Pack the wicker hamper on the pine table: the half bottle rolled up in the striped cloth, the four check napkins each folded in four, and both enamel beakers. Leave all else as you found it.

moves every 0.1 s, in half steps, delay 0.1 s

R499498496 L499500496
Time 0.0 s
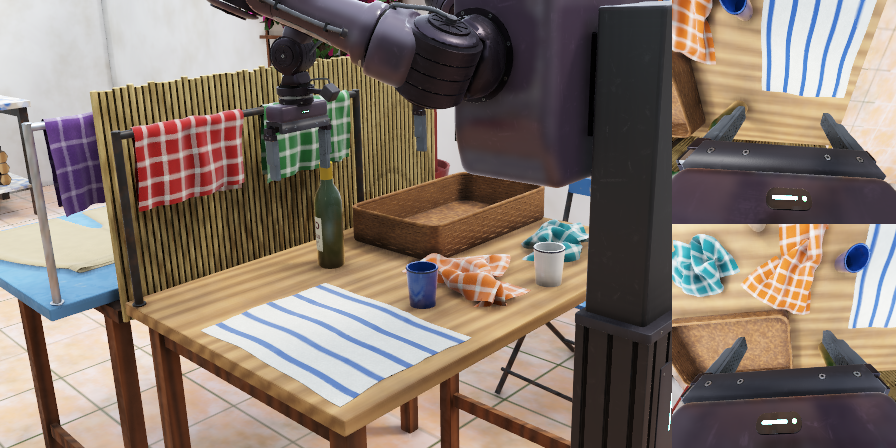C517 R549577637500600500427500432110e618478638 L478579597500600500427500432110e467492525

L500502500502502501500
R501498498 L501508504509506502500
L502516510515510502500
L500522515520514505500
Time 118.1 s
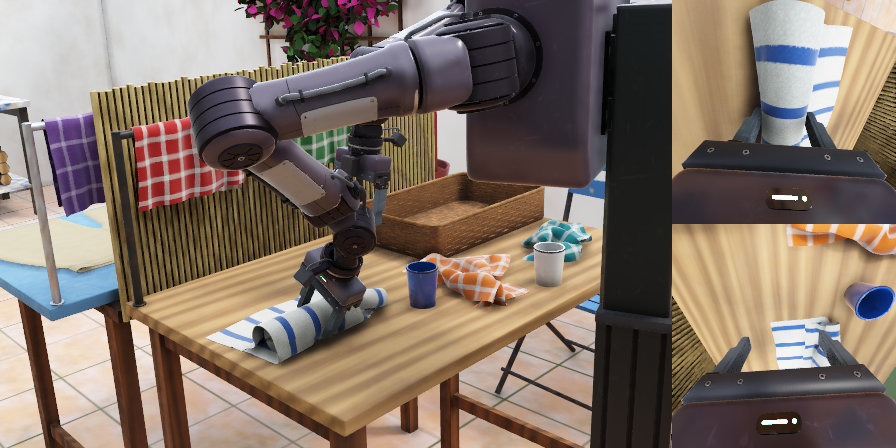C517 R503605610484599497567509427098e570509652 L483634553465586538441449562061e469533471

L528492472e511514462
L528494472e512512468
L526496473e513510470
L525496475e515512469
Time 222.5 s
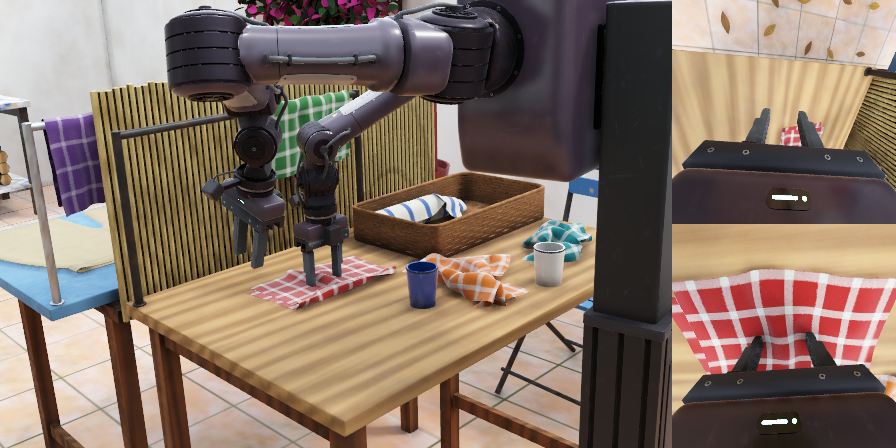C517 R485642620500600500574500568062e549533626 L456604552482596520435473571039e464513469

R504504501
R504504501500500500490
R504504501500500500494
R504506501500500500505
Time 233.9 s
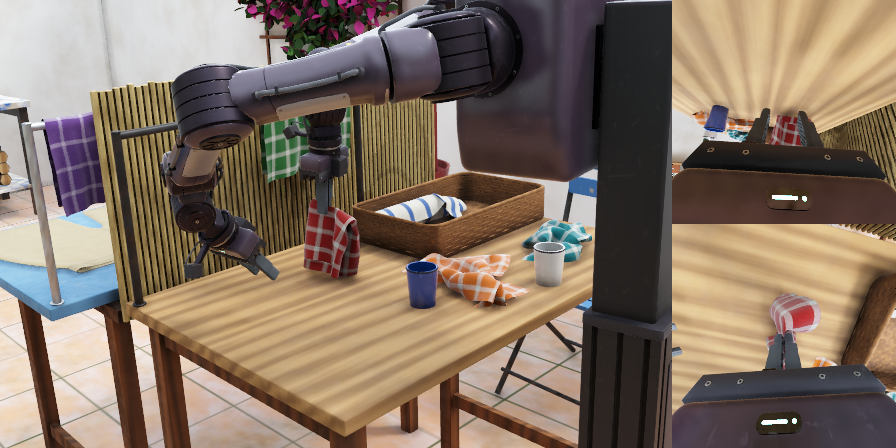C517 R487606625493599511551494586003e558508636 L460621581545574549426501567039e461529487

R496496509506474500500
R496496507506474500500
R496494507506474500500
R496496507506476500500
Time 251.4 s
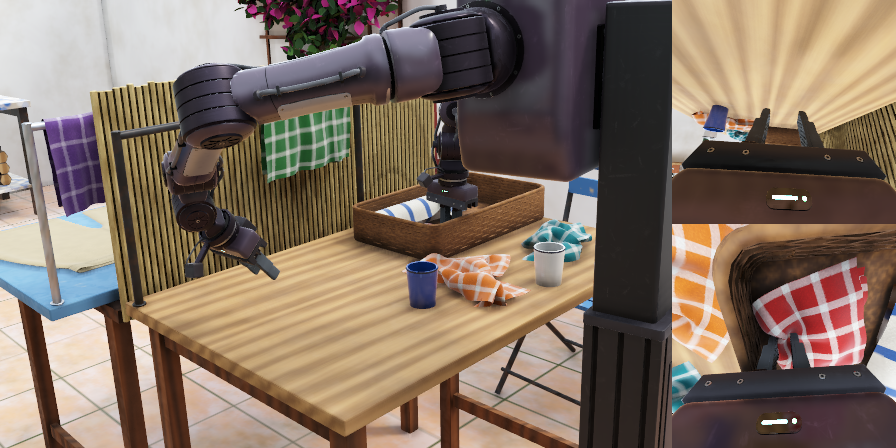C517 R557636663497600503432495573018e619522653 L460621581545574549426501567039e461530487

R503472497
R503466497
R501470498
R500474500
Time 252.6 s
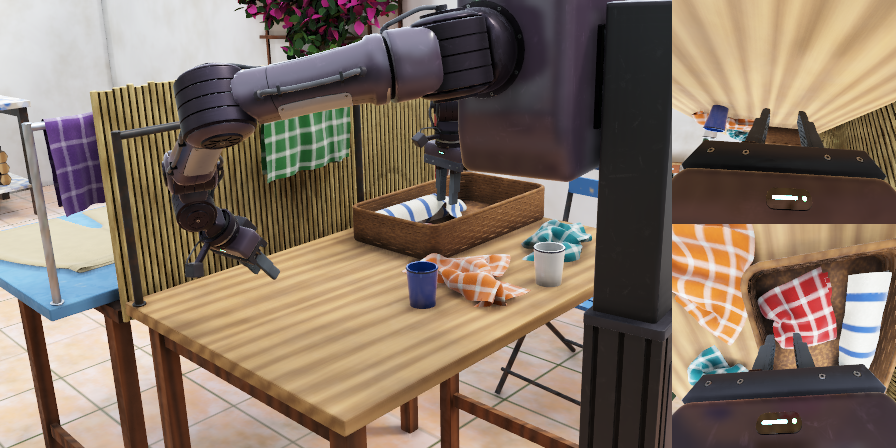C517 R554613663495600505439493579026e626516652 L461621581545574549426501567039e461530487

R480458495504526507500e490488501
R481462497503524505500
R486470495503520503500
R491478496503514503500
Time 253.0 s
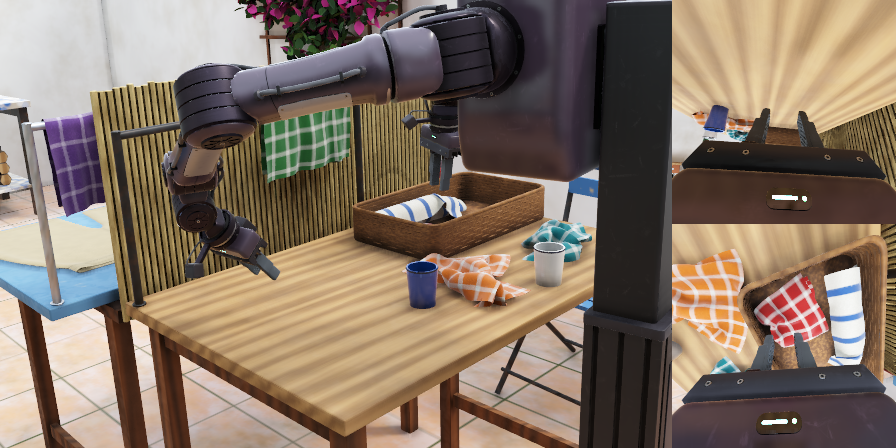C517 R550605662492599508456489589029e626513652 L461621581545574549426501567039e461530487

R495488497500506502500
hold
hold
hold
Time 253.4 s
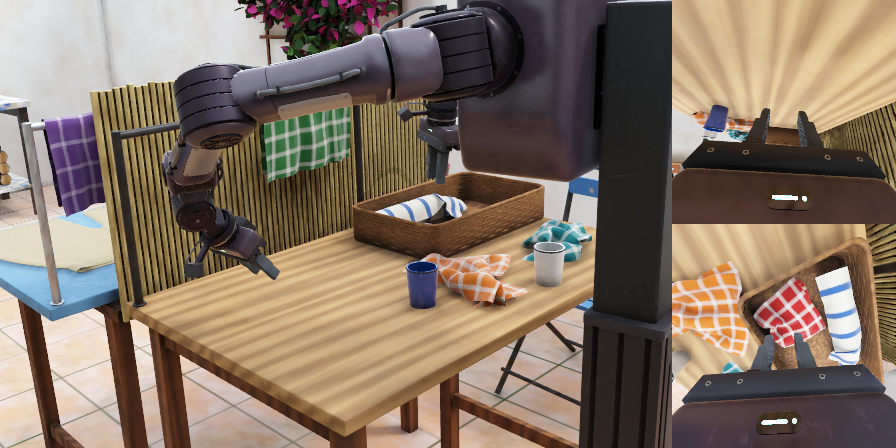C517 R548602662491599510462488592029e626513652 L460621581545574549426501567039e461530487

R500494498500506502503 L502494500500500502500
R498488499499512504500 L503488503499500504503
R494482500500520506500 L506478507500500508500
R492478500498526509500 L506472509501502510500
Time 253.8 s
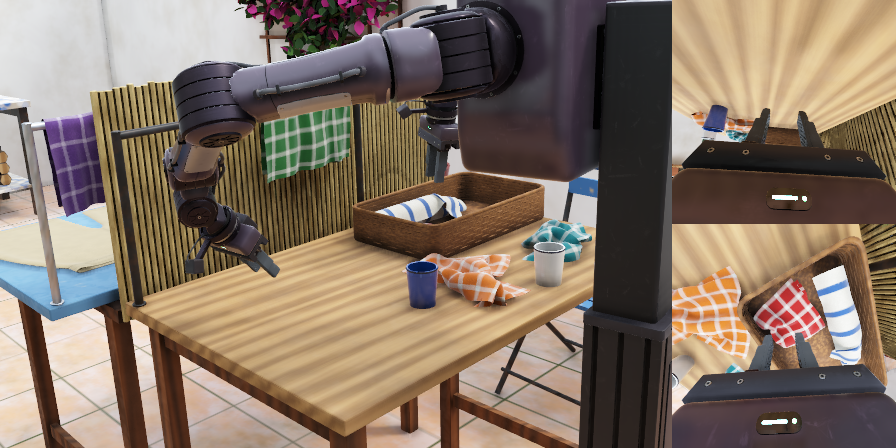C517 R548600662489599510468487594032e626513651 L461620582543576549426499567039e461529487

R490476501498530509500 L506472509501502510500
R490476501498530509503 L507472511501500510500
R487474499498530509500 L507472511501500510500
R488474501498530509500 L506472509499500513500
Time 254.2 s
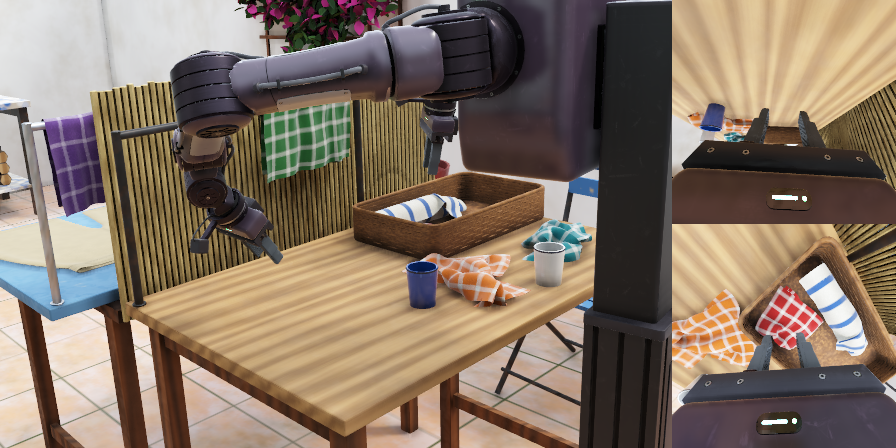C517 R545595663485598511491487599035e628512651 L462614585538579549427493568042e460526485

R488474501498530509500 L507470511499500513500
R490474501498532509500 L507470511501502510503
R490474501498530509500 L505472511501502510500
R490476501498530509504 L504472509501500510500
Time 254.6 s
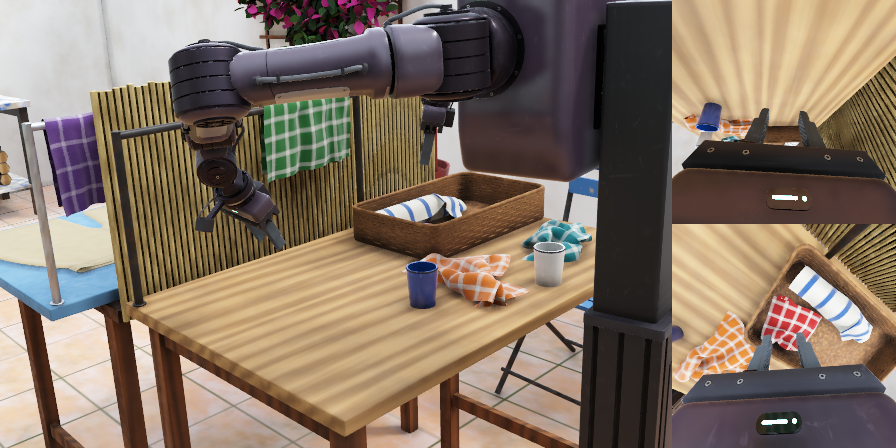C517 R542590663481597514516489598035e628512651 L463607587531582549428486568042e460523485

R490476501498530509500 L507470511501500510500
R490474501498530509505 L506472509499500513500
R490474501498530509500 L507472511499502513500
R490474501499530511500 L507470511501502510500e497478511
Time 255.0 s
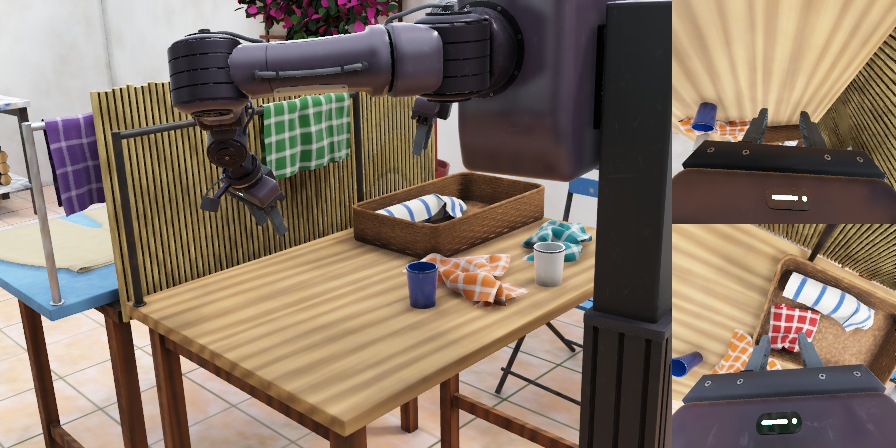C517 R540585664478596517539493592040e628511651 L464601590523584548430480568045e460520485

R490476501499530511500 L507470511501500510500
R490476501498530509503 L506470509501500510503
R490474501498530509500 L506472509501500512500
R488472501498530509500e484486502 L506472509501502512504
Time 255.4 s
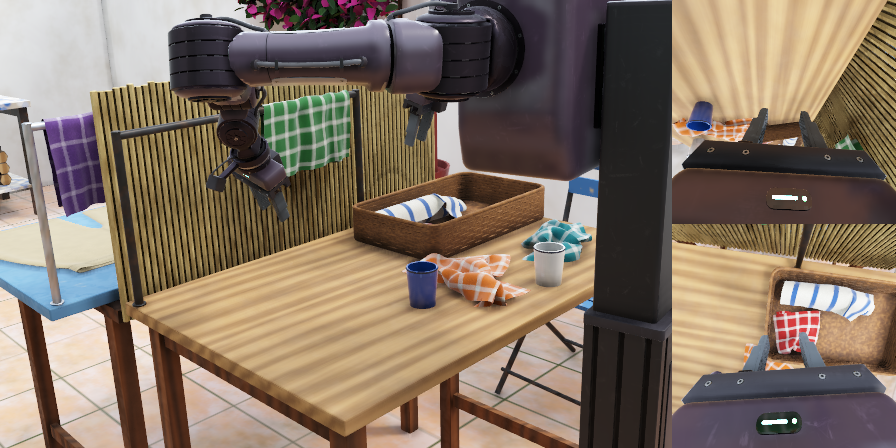C517 R537579665476595521560498580043e628510651 L465595593517586549432474568045e460515486

R488474501498530509500e484484502 L505470511499502511500
R490474501498532509500 L505470511499500511500
R490474501498530509500 L507468513501500510500
R488474503497530511503e485478500 L508468516502500510500
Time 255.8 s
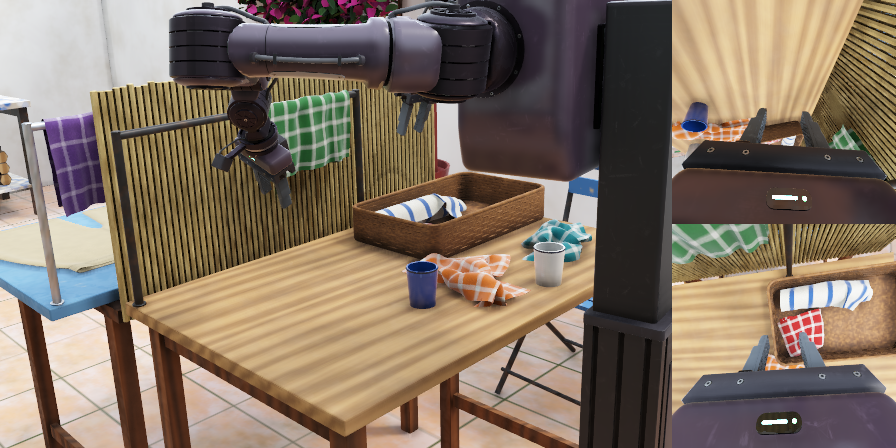C517 R535574666475593525578504563043e626508651 L466589596509587548435469569049e460512488

R488474503495530512500e487472497 L507464521502500508500
R486472503495528512500e485474498 L506462525500498508500
R485472506495528512500e487480499 L506460530502498508500
R486472508495528514500e489484499 L508458531502500508500
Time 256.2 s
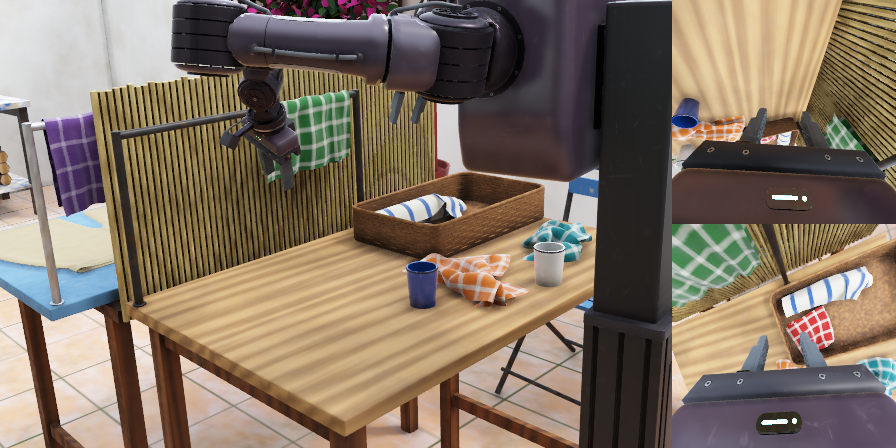C517 R531568667473592528589513544046e624503651 L468581601503587549437464568049e460508492

R485472506493528514500e489486499 L508460531501498506500
R485470506493528514500 L508458531503498505500
R485470506495528512500 L508458531503498505500
R483472506495528512503e485478498 L508458531502498508500
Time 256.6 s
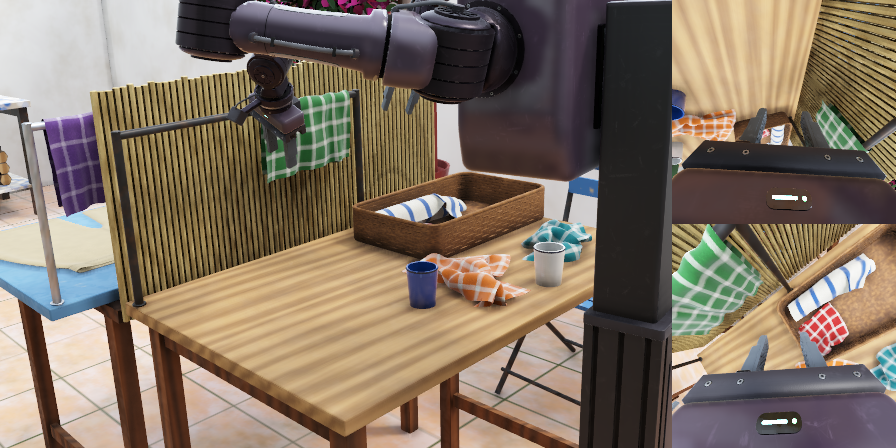C517 R528562669469590530594525522046e623500650 L469572609499586551438460567049e461504499

R483472506493528514500e489478497 L506458531502498508500
R485470506493528514500 L506458531503500505500
R485470506493526514500 L508458531503500505500
R485470506495528514500 L508460531501498506500
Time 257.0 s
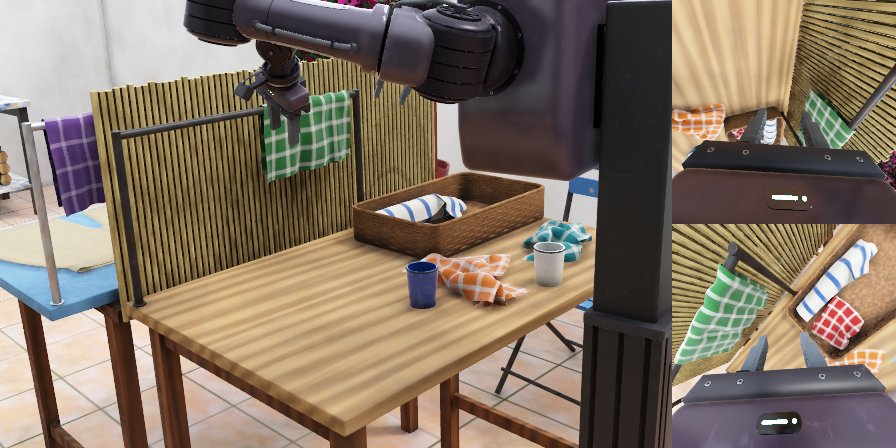C517 R524556671467589532594535500049e621496650 L471563617494585552439455566049e463499506

R485470506495528514500e483482496 L508458531502498508500
R483472506493528514500e484474494 L508458531502498508500
R485470506493528512500e482478494 L506458531503498505500
R483472506493528512500 L504460532503498505500e521476534
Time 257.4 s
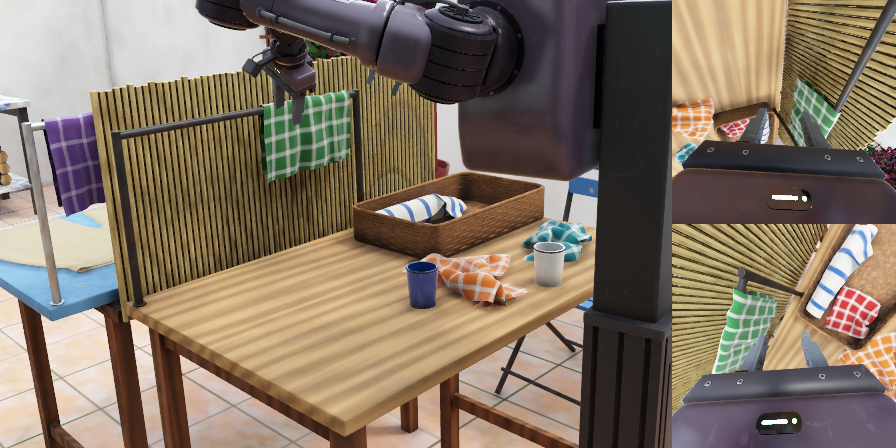C517 R520550674465587535587544478049e619493649 L472553625489584553441451564049e467495513

R480474511493528514500 L501462535501498506500
R477476516493526514500 L496464540501500506500
R472480526493526512500 L488470549503500503500
R463484534492526510500 L478478557
